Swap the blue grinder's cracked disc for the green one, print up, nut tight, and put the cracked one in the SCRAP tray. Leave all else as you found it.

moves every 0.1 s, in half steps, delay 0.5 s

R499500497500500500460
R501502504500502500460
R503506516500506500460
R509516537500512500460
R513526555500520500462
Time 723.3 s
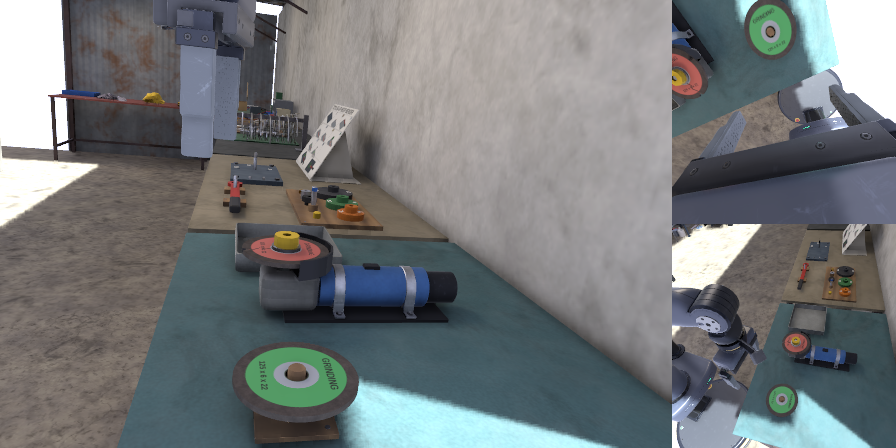C516 R471518347499600500506500400110e392448321

R517536573500526500500
R521542587502532501500
R523544594503534499500
R523544594501534498500
R523544594501534498500
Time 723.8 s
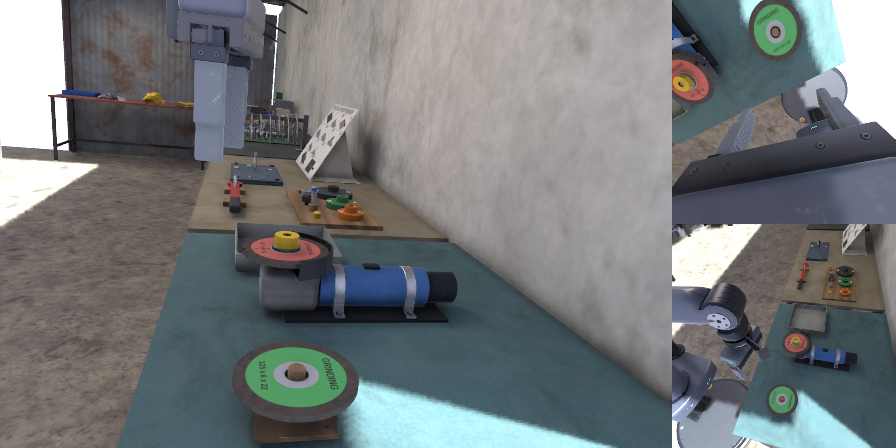C516 R473521354499600499497499400072e396449324

R523544594503534499500
R522544592503534499500
R522544592502534501500
R521542587502532501500
R519534574501528498500
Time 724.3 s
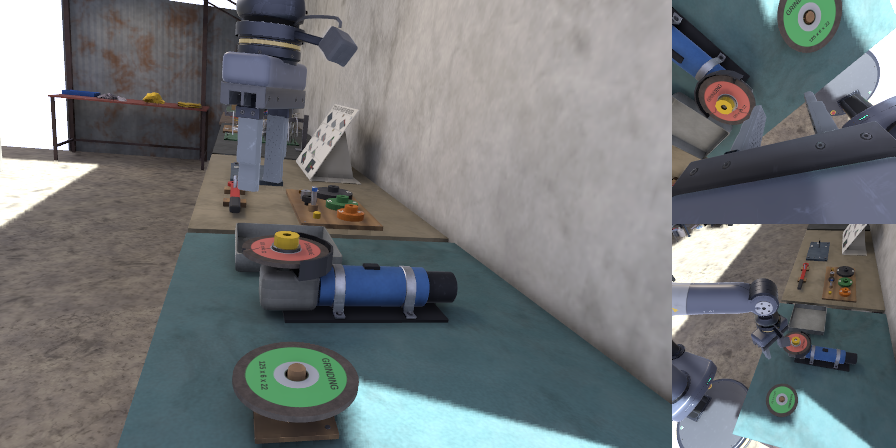C516 R479534380499600499466499406052e410456337

R513524555501522498500
R509516535503514499500
R504508518503506499500
hold
hold
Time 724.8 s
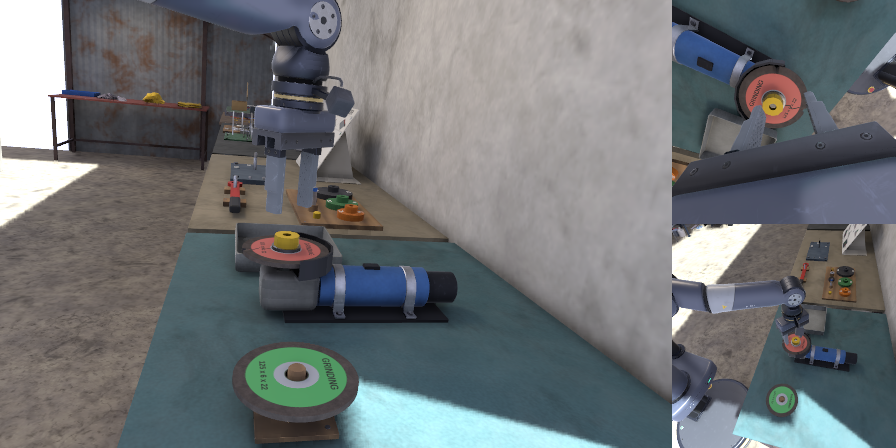C516 R485545405499600499439499421052e421469353

hold
hold
hold
R497496495
hold
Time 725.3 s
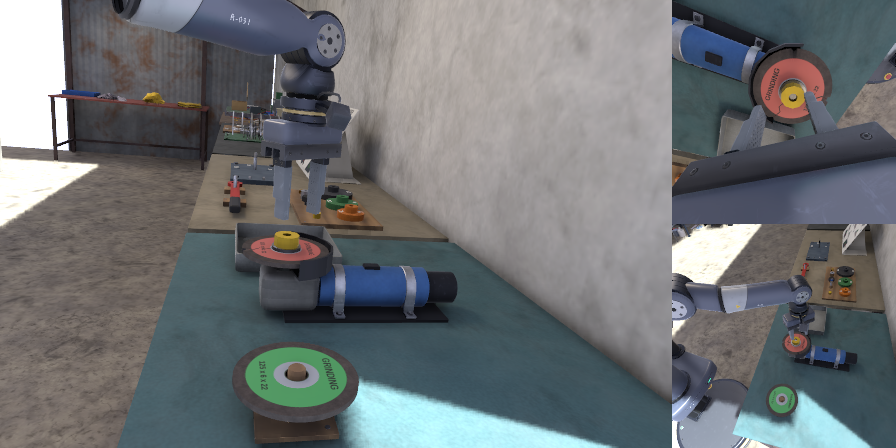C516 R487548410500600500434500425052e423473356

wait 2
R496502499500506500496
R492506497500514500500
R491512495500524500500
R489518494500532500500
R487522496500532500500
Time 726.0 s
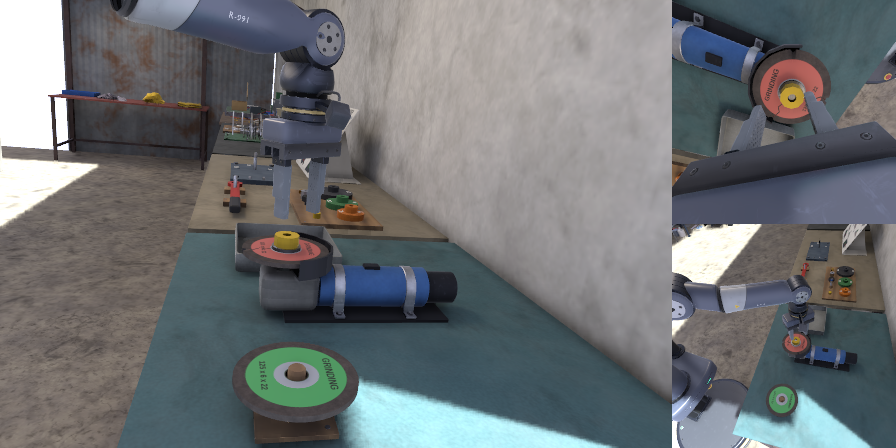C516 R487547410500600500434500425052e423473356

R487522496500530500500
R491524495500520500500
R495526496500510500500
R496522499
R498514499
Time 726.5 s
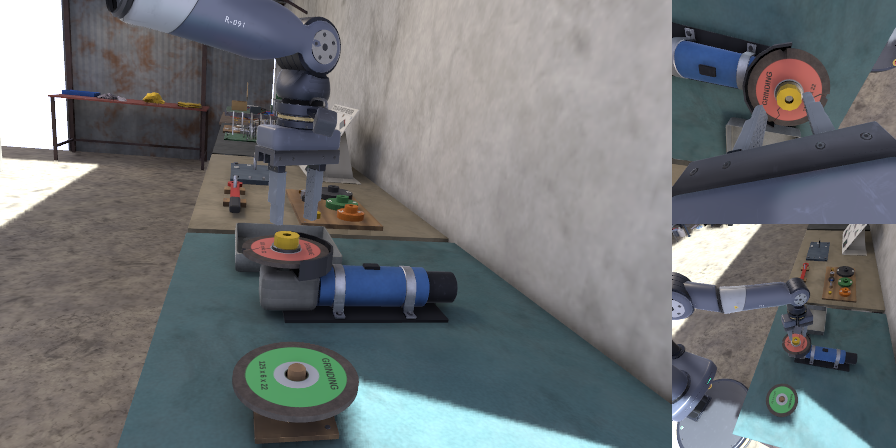C516 R485551409500600500420500440048e422472356

hold
hold
R499498497503500499460
R499498497503502499460
R499498497500500500460
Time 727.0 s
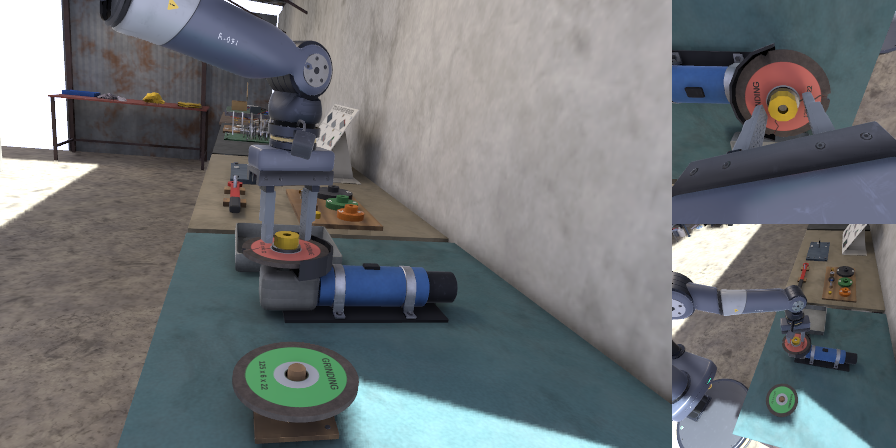C516 R483558409500600499413500451048e423473357

R499498497500500500461
hold
hold
hold
hold
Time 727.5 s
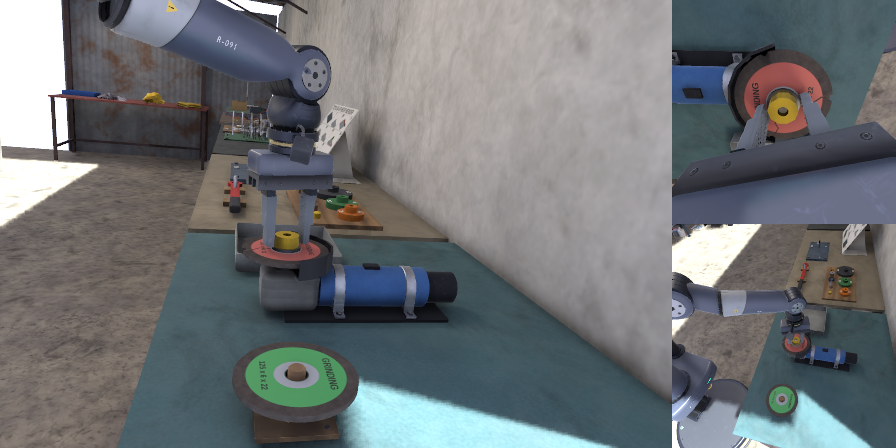C516 R484558409501600501413501451036e423472357

R497498497500478500500
R497498497500452500500
R497498497498424499500
R497498497498404499500
R497498497498394499500
R497498497498394499500
R497498497498394499500
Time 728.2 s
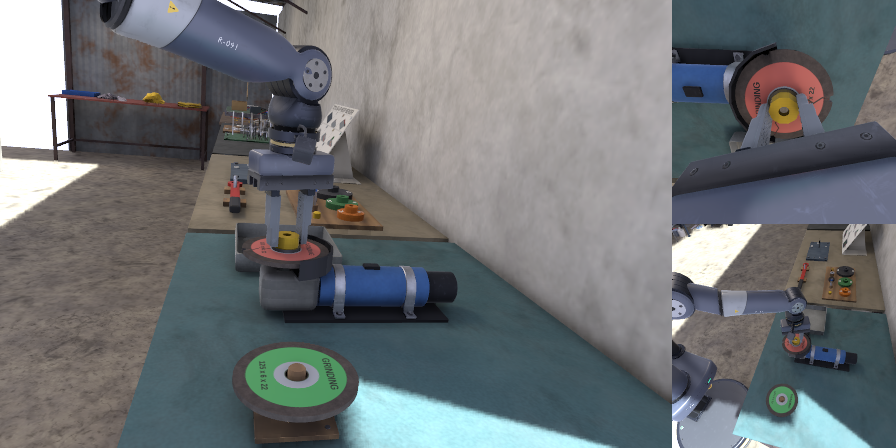C516 R484558409500600500419500441034e423472356

R497496497498392499500
R497496497498392499500
R497496497498392499500
R497496497499392497500
R497496497499394497500
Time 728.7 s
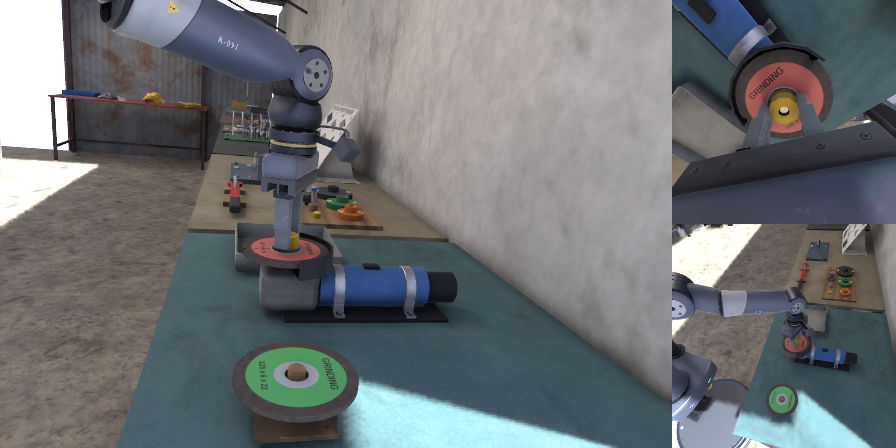C516 R484558409500600501497501400034e423473356

R497496497499392497500
R497496497499392497500
R497496497499392497500
R497496497499392497500
R497494497499392496500
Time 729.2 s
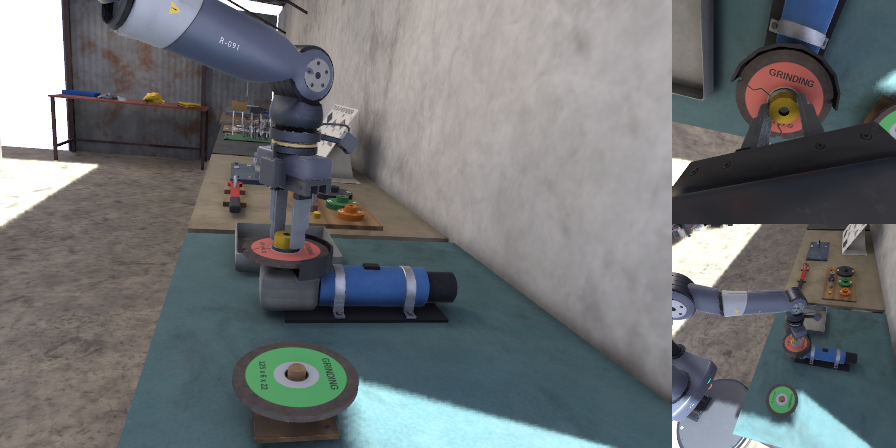C516 R484558409499600501583501444034e423473356

R497494497499392496500
R497494497499392497500
R497494497501392498500
R497494497501392498500
R497494497501392498500
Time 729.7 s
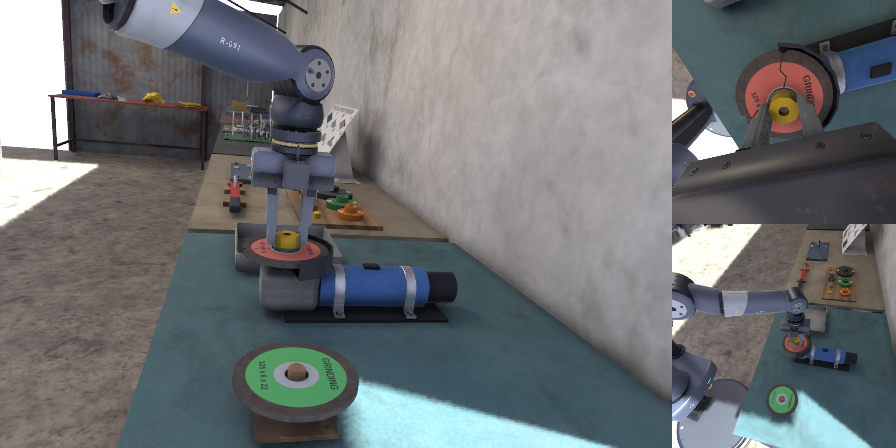C516 R484558409499600500591501541034e423473357

R497494497501394498500
R497494497501400498500
R497494497501438498500
R497494497500478500500
hold
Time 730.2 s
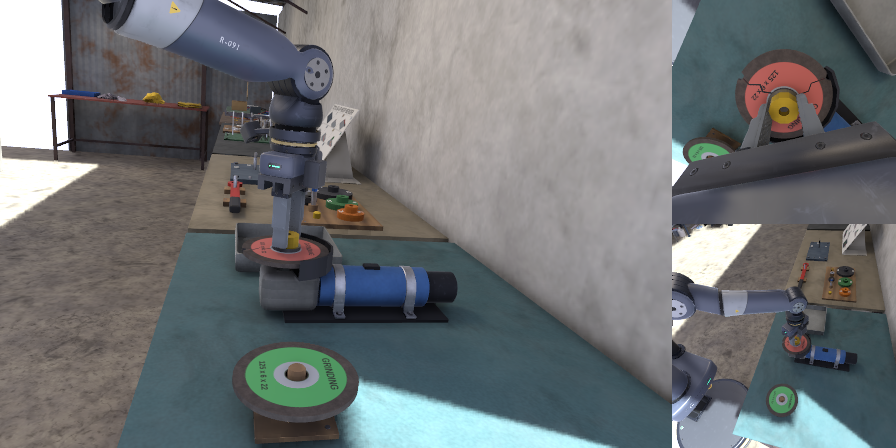C516 R483558409500600500514500599034e423473357

hold
R497496497500516500510
R497498497500538500509
R497498497500568500500
R497498497500596500500
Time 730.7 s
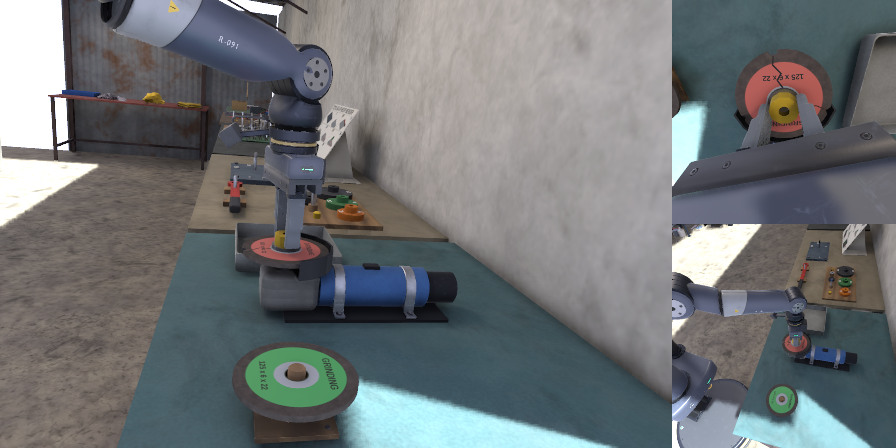C516 R483558409500600500457500590034e423472356

R497498497500608500500
R499498497502610501500
R498498499502610501500
R499498497502610501500
R499498497500608500500
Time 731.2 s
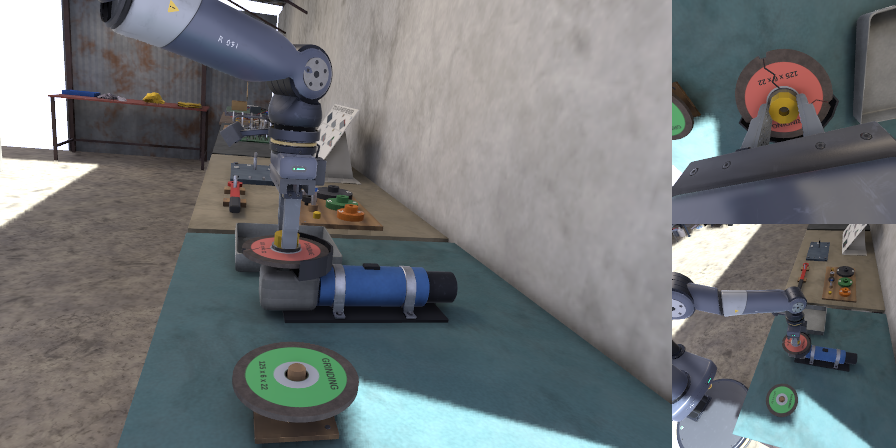C516 R483558409500600500494500600034e423472357

R499498497500612500500
R498500499502610501500
R498498499502608501500
R499498497501610503500
R499498497502608501500
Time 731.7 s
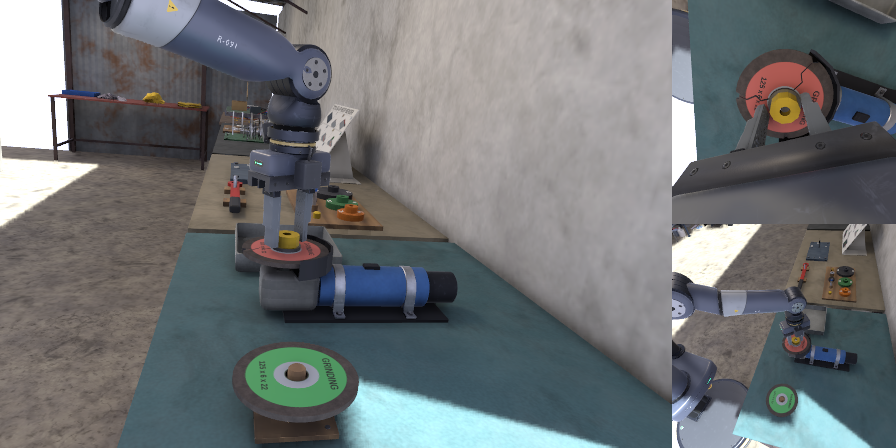C516 R483558409500600500583500556043e423472356

R499498497500610500500
R499498497500610500500
R499498497502610501500
R499498497502610501500
R498498499502610501500
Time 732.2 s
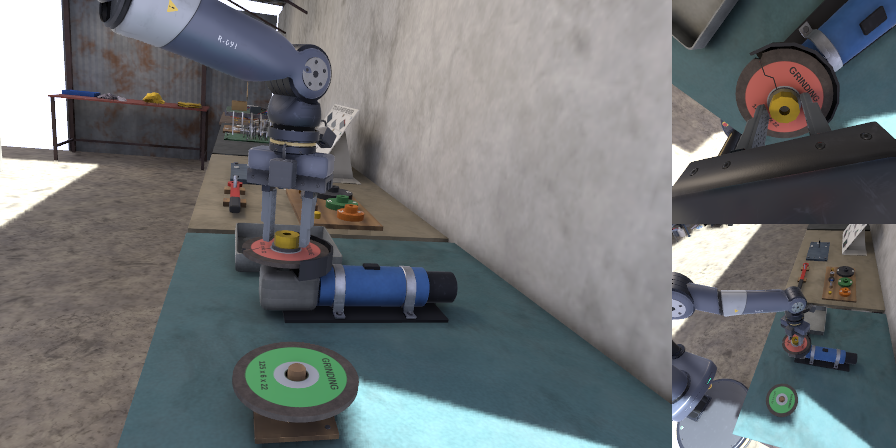C516 R483558409500600500590500457043e423472357

R498498499502608501500
R499498497502610501500
R499498497500610500500
R499498497500610500500
R498498499502610501500
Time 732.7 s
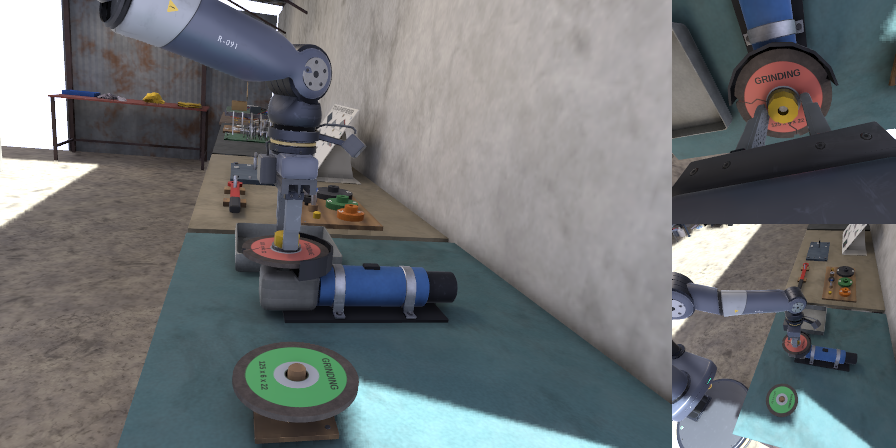C516 R483558409500600500509500400043e423473357

R499498497502610501500
R499498497502610501500
R499498497500608500500
R499498497500606500500
R498498499502588501500
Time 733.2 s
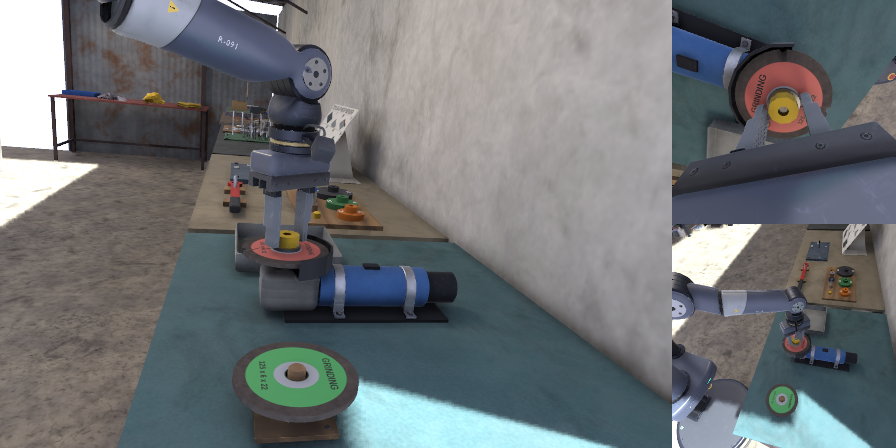C516 R483558409500600500419500442043e423473357

R498498499502560501460
R499498497500522500460
R499498497500484500460
R499498497500442500500
R499498497498408499500
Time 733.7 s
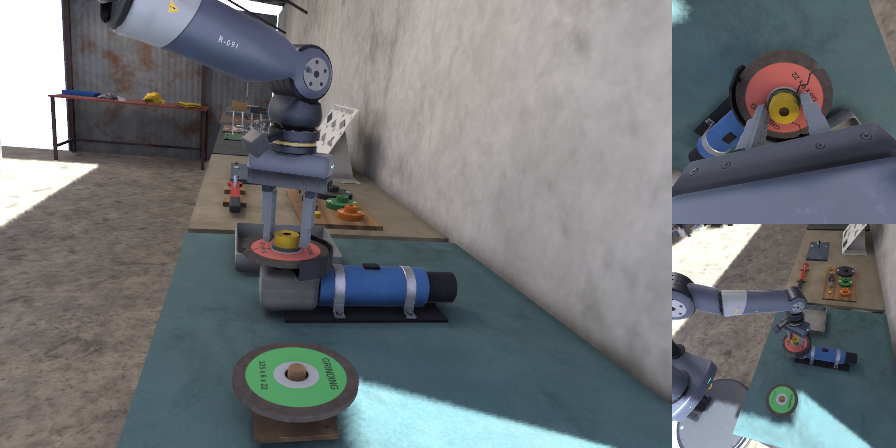C516 R483558409500600500408500538043e423473357

R499498497499396497500
R497498497501392498500
R497498497501394498500
R497498497501394498500
R497496497499392497500
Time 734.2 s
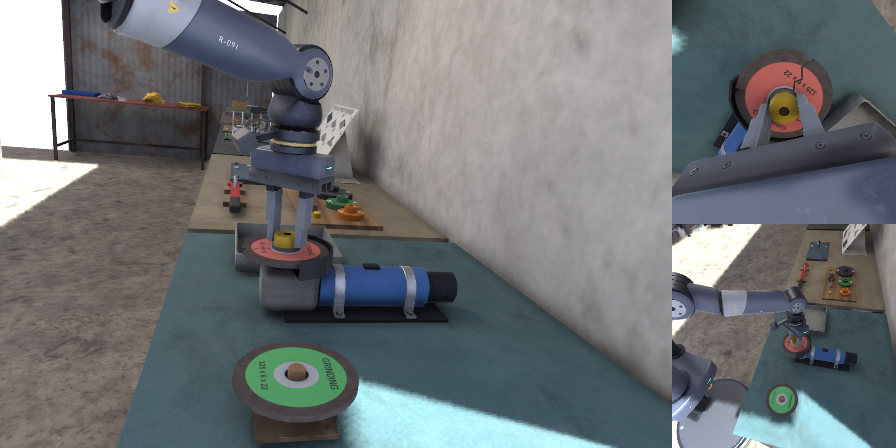C516 R484558409500600500404500527034e423473357

R497496497501394498500
R497496497501392498500
R497496497501394498500
R497496497501394498500
R497496497501392498500
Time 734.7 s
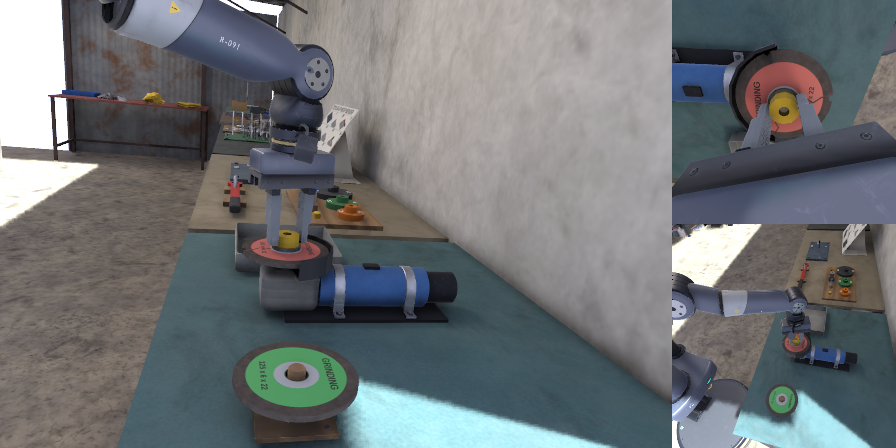C516 R484558409499600500426499433034e423473357

R497496497501394498500
R497496497499392497500
R497496497498394499500
R497496497498394499500
R497496497499394497500
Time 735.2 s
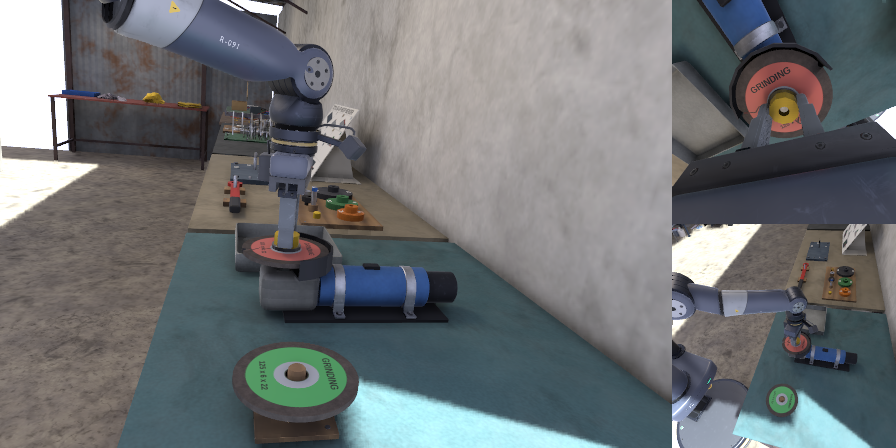C516 R484558409500600500517500401034e423473357

R497496497499392497500
R497494497499394497500
R497494497499394497500
R497494497499394497500
R497494497499392497500
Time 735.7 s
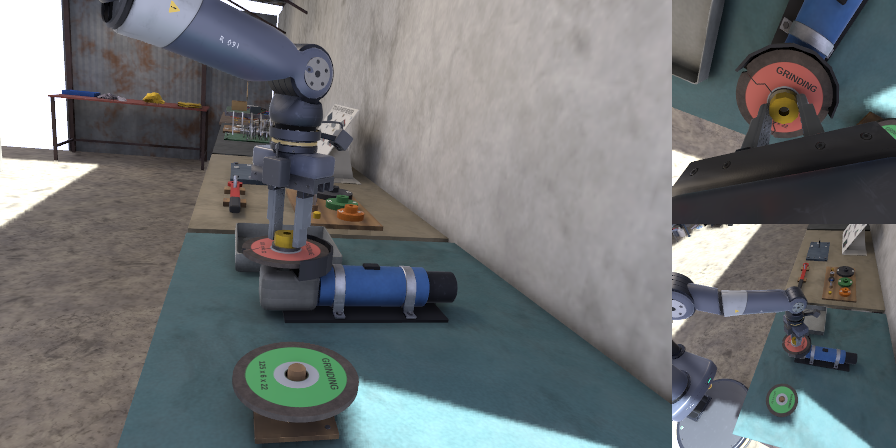C516 R484558409499600501593501462034e423473356

R497494497499392496500
R497494497499392496500
R499494497501394498500
R499494497501394498500
R499494497501392498500
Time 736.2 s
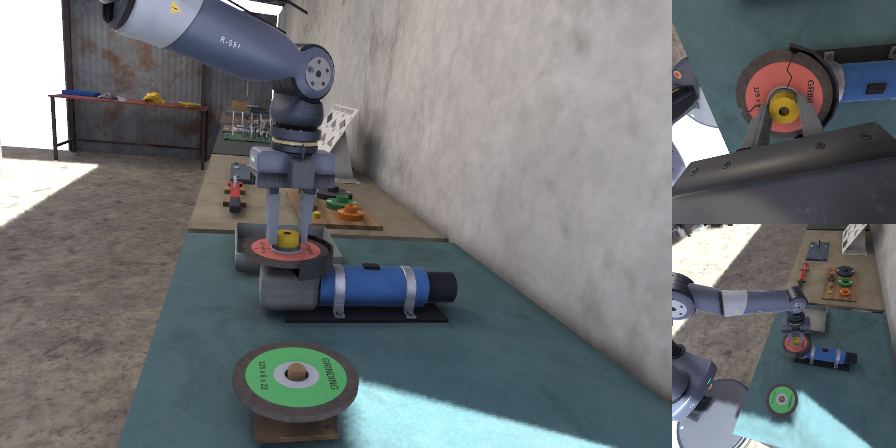C516 R483558409499600500581501558034e423473357

R499494497500402500500
R499494497501438498500
R499494497501478498500
hold
hold
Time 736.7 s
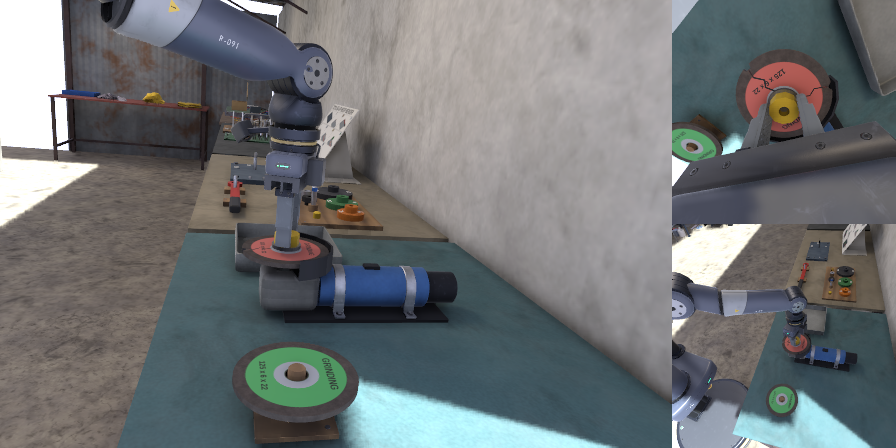C516 R483558409500600500493500600034e423473357

R499496497500516500510
R499498497500538500509
R497500497500570500500
R496502499500596500500
R498498499500606500500
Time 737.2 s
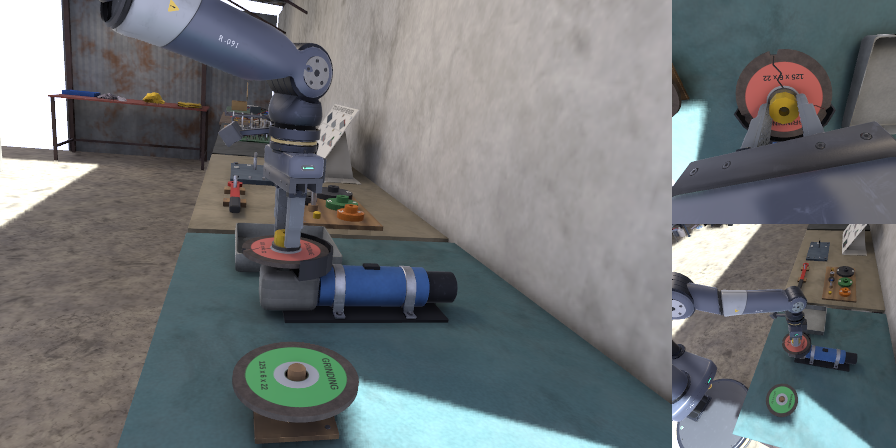C516 R483558409500600500457500590034e423472357

R499498497502610501500
R499498497502610501500
R499498497500608500500
R498500499500610500500
R498500499502610501500
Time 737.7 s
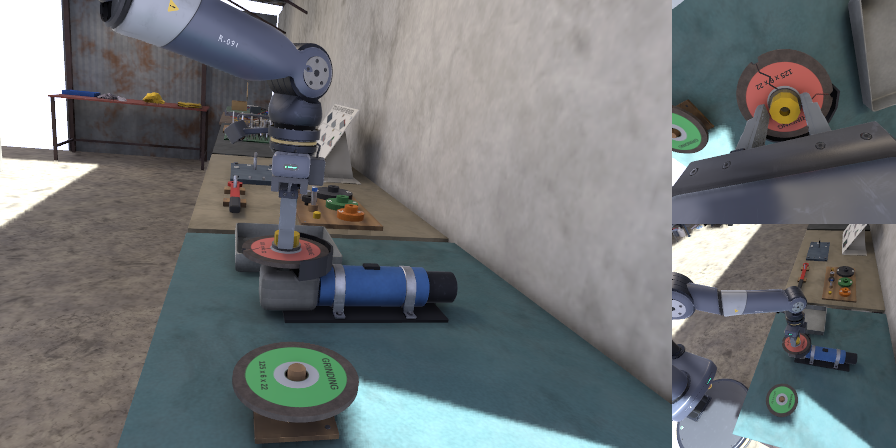C516 R483558409500600500515500599043e423473357

R499498497502608501500
R499496497500608500500
R499498497500610500500
R499500497502608501500
R499498497502610501500
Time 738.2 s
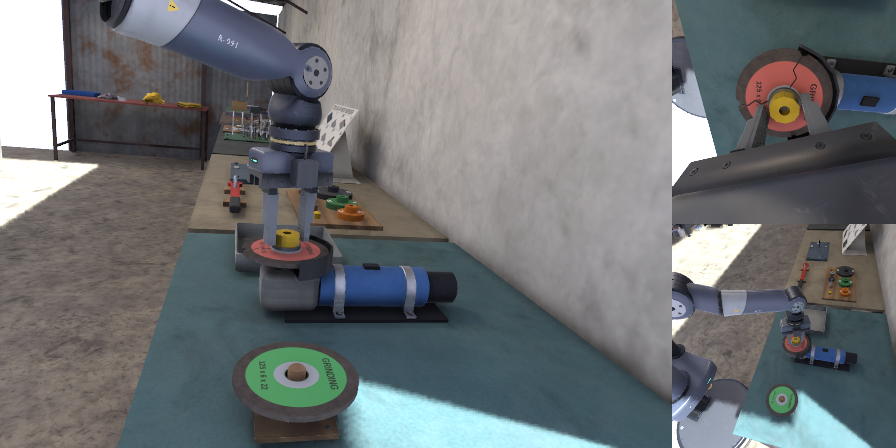C516 R483558409500600500593500537043e423472357

R499498497502610501500
R496498499502610501500
R497498497502610501500
R499498497501610503500
R499498497501608503500
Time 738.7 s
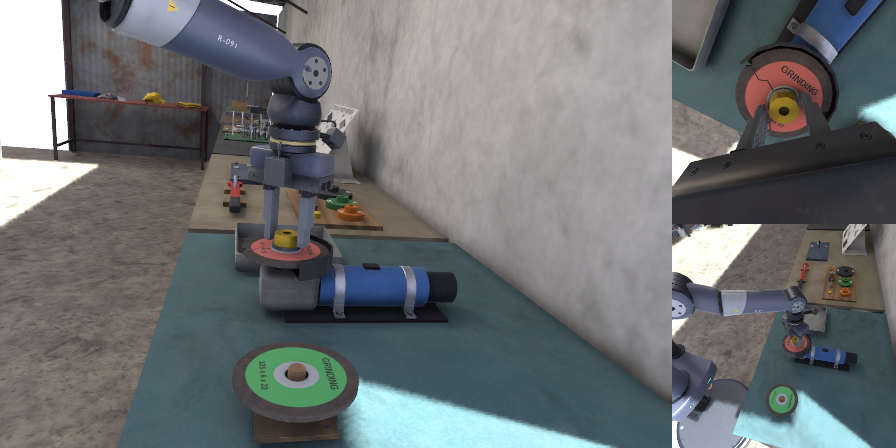C516 R484558409500600500580500439043e423472357

R498498499500610500500
R498498499500610500500
R499498497500610500500
R499498497502610501500
R499498497502608501500
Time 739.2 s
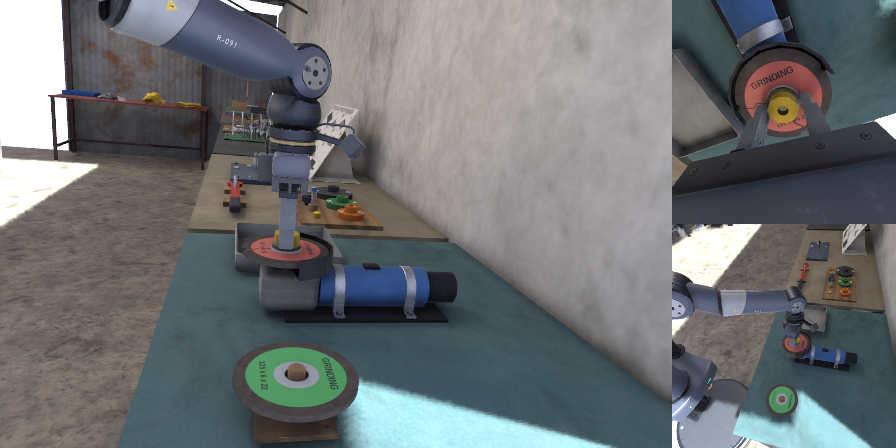C516 R483558409500600500488500401043e423472356

R499498497500610500500
R499498497500610500500
R498498499502604501500
R498498499502586501500
R499498497500562500460
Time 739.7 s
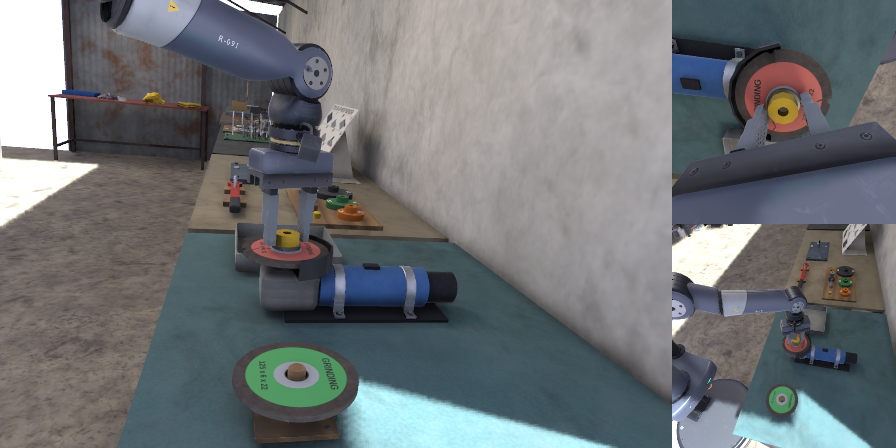C516 R483558409500600500408500460043e423472356

R499498497500522500460
R499498497500484500460
R498498499500442500465
R498498499499410497500
R498498499501396498500
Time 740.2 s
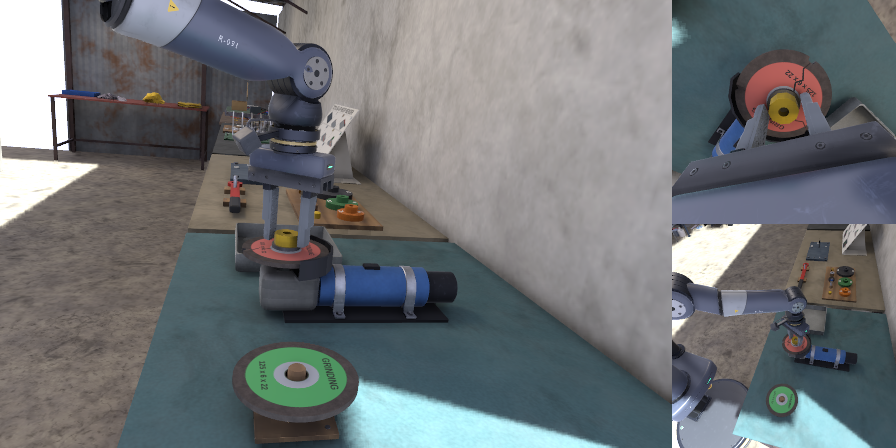C516 R483558409500600500413500549043e423472356

R498496499500394500500
R498496499500394500500
R496496499500392500500
R496496499501394498500
R496496499501394498500
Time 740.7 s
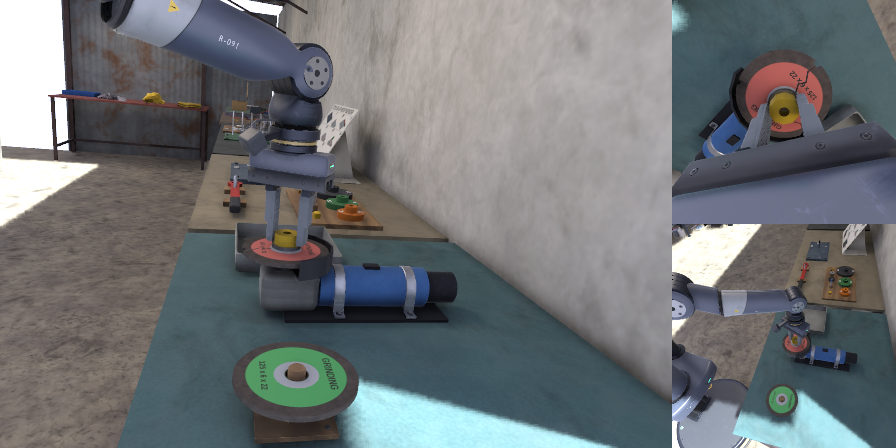C516 R484558409500600500400500507035e423472357

R496496499500394500500
R496496499500394500500
R497496497500394500500
R497496497498392499500
R497496497498392499500
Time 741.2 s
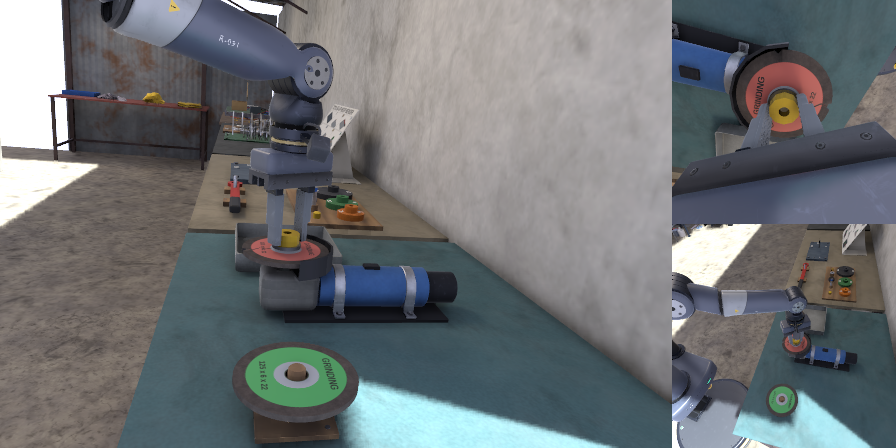C516 R484558409500600500441500419035e423472356

R497496497500394500500
R497496497500394500500
R497496497498394499500
R497494497498392499500
R497494497499394497500
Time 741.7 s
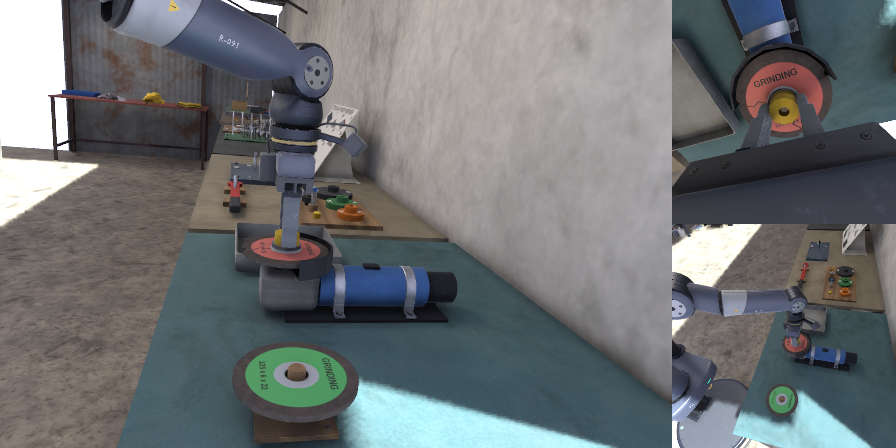C516 R484558409500600500537500407034e423472357

R497494497499394497500
R497494497499394497500
R497494497499394497500
R497494497501392498500
R497494497501392498500
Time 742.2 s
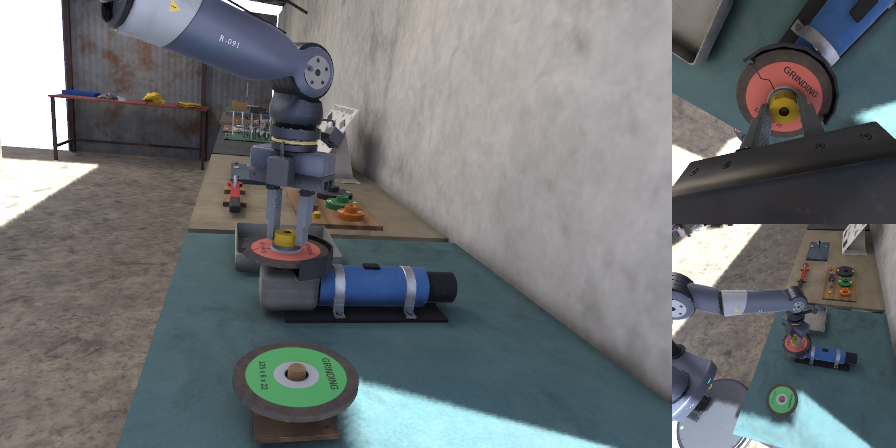C516 R484557409500600500598500482034e423473357

R499494497501392498500
R499494497501392498500
R499494497501394498500
R499492497501394498500
R499492497501400498500
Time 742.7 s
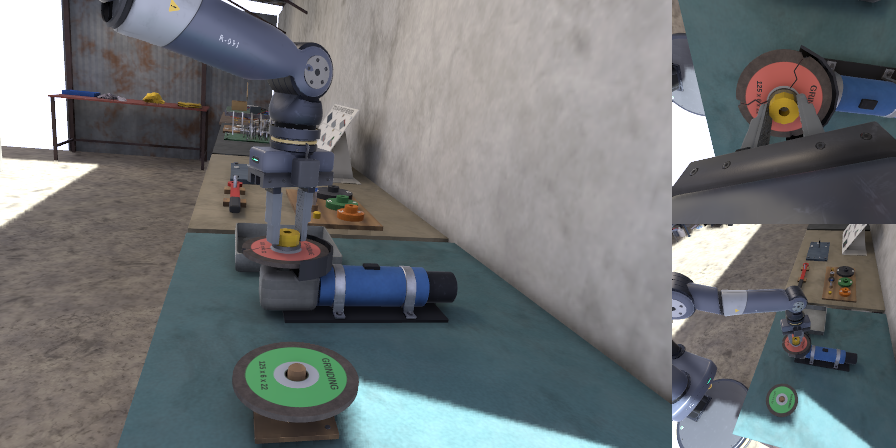C516 R483557409500600500568500573034e423472357

R499492497501438498500
R499492497501478498500
hold
hold
R499496497500516500510
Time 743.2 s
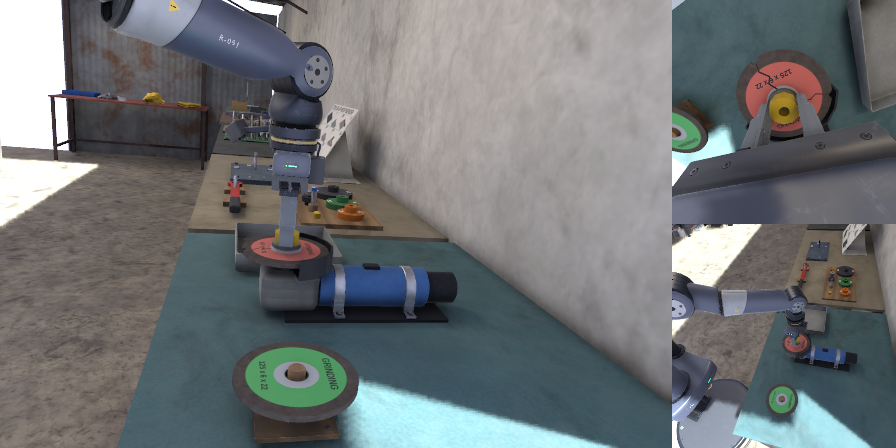C516 R483557409499600500475500597034e423472357

R499498497500538500509
R499498497501568498500
R497500497500594500500
R496500499500606500500
R498500499502608501500
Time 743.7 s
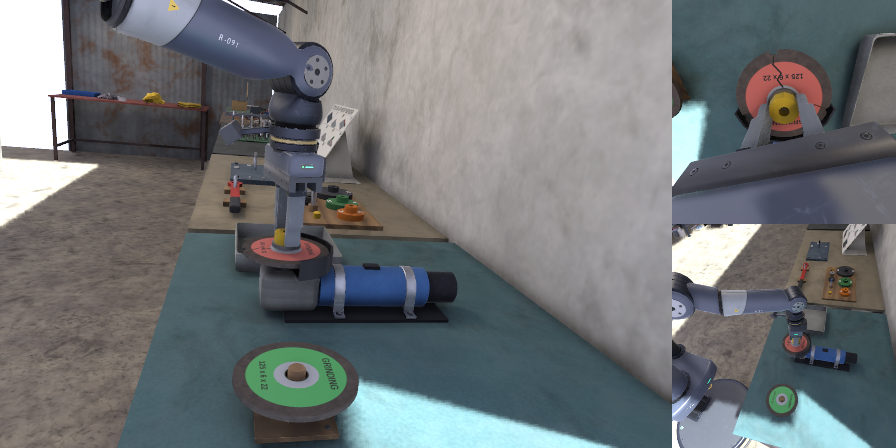C516 R483557409500600500459500591034e423472356

R499500497502608501500
R499498497500610500500
R499498497500612500500
R498498499502608501500
R499498497502610501500
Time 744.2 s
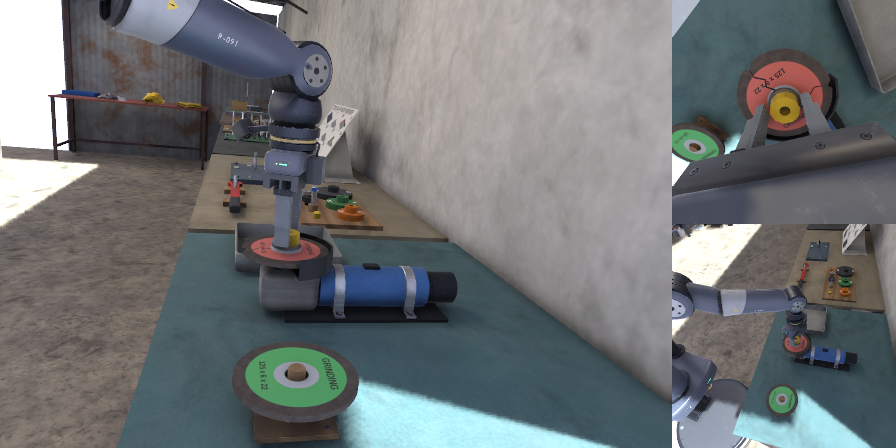C516 R483557409500600500535500594043e422472356

R499498497502610501500
R499498497502610501500
R499498497501608503500
R499498497499608502500
R499500497500610500500
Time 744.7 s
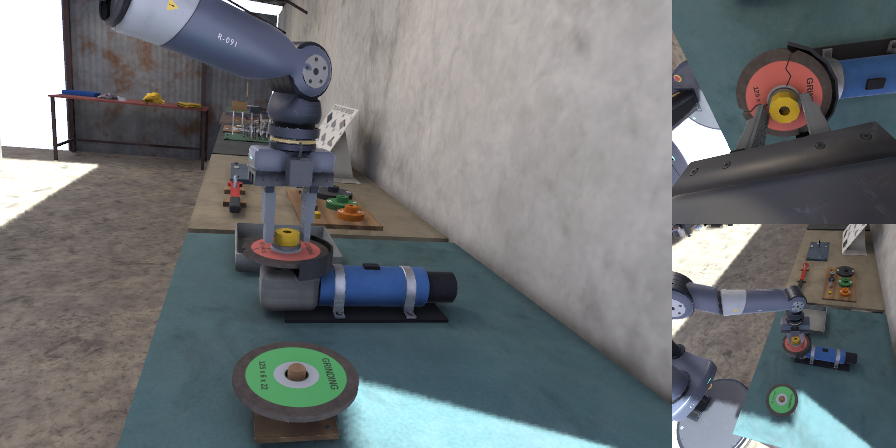C516 R483557409500600500598500518043e423472356

R496498499502610501500
R498498499502610501500
R499498497500610500500
R499498497500610500500
R499498497502610501500
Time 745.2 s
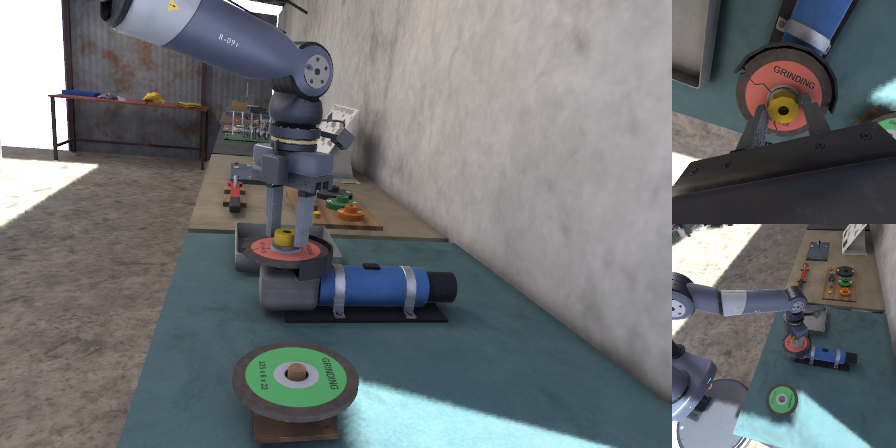C516 R484557409500600500565500424043e423472357

R499498497502610501500
R498498499500610500500
R498498499500608500500
R499498497502610501500
R499498497502608501500
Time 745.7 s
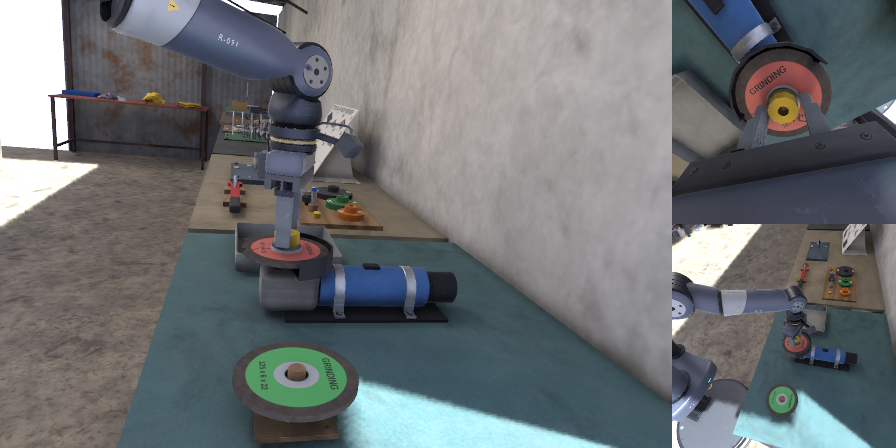C516 R483557409500600500468500405043e423472356

R499498497500608500500
R498498499500606500500
R498498499500588500500
R499498497500562500460
R499498497500522500460
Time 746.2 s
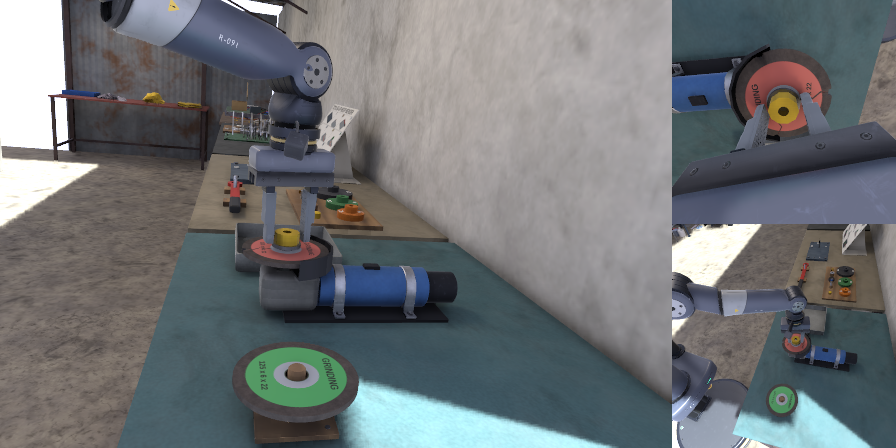C516 R483557409500600500402500480043e423472356

R499498497501484498460
R499498497501442498465
R499498497500410500500
R497498497500396500500
R497496497500392500500
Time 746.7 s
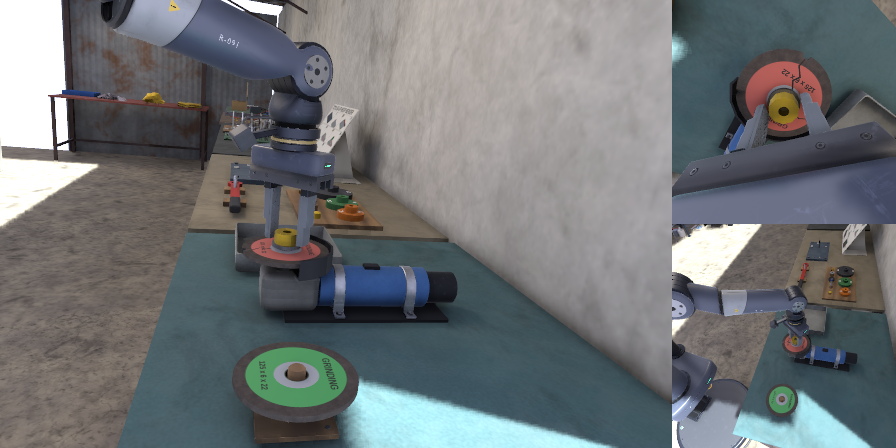C516 R484557409500600499416500554038e423473357

R497496497498392499500
R497496497499392497500
R497496497500394500500
R497496497500394500500
R497496497500394500500
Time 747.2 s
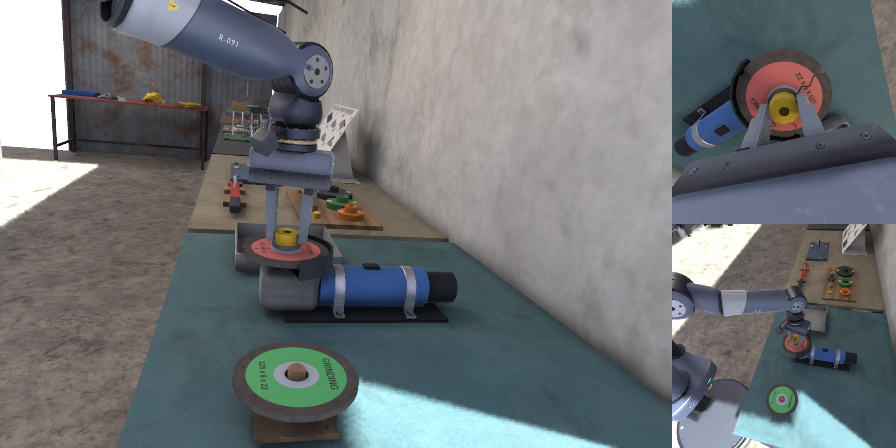C516 R484557409500600500401500487035e423472356

R497496497500392500500
R497496497498394499500
R497496497499394497500
R497496497501392498500
R497496497498394499500
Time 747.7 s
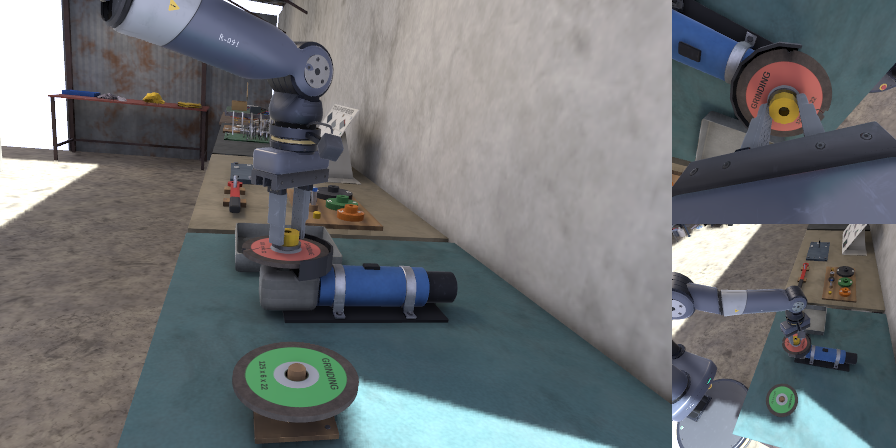C516 R484557409500600500459500409035e423472356

R497496497498394499500
R497496497498392499500
R497494497498394499500
R497494497499394497500
R497494497499394497500
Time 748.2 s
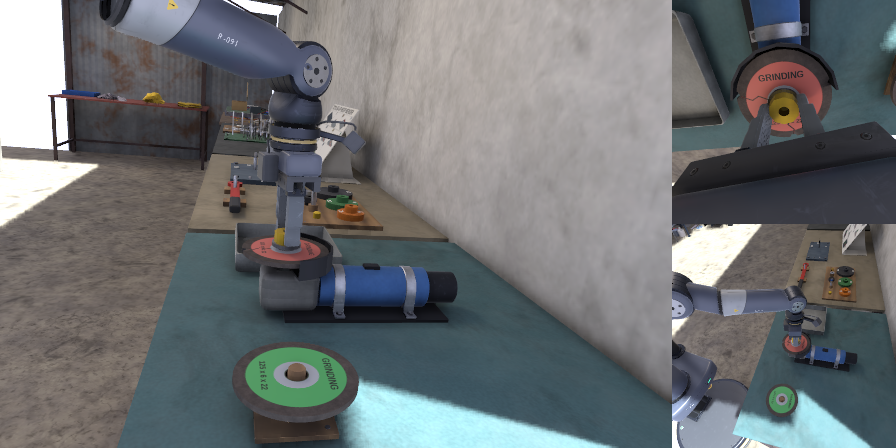C516 R484557409500600501555500416035e423472356

R497494497499394497500
R497494497499394497500
R497494497499394497500
R497494497499394497500
R497494497500394500500
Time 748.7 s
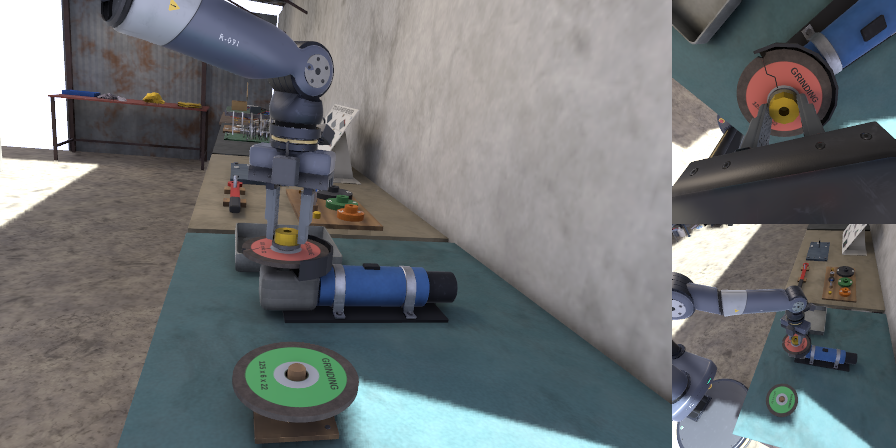C516 R484557409500600500600500503035e423472356

R497494497500392500500
R497494497500394500500
R499494497500394500500
R499494497499402497500
R499494497501438498500
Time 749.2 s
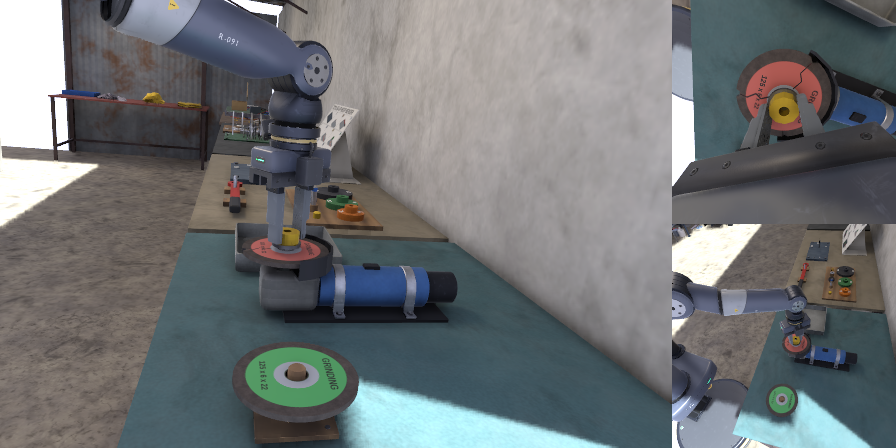C516 R483557409500600500551500586035e423472356

hold
hold
R497494497500500500500
R497494497500502500510
R497496497500516500508
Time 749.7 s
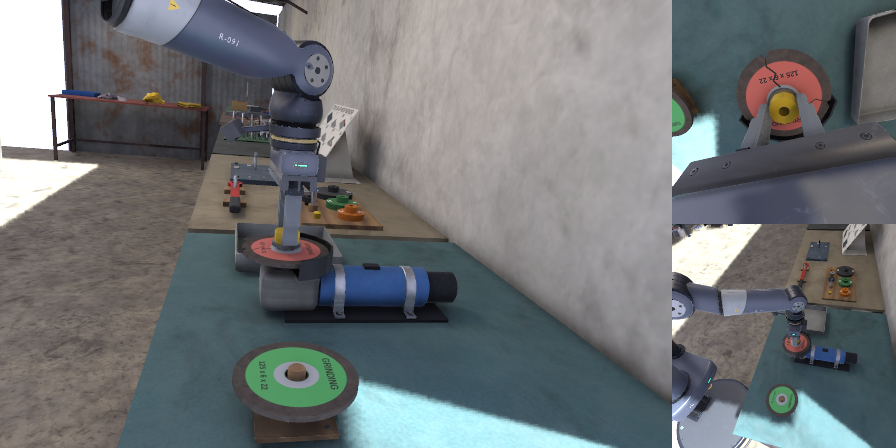C516 R483557409500600500460500592035e423472356

R499498497500536500500
R499502497500568500500
R498502499500596500500
R498498499502608501500
R499498497502610501500
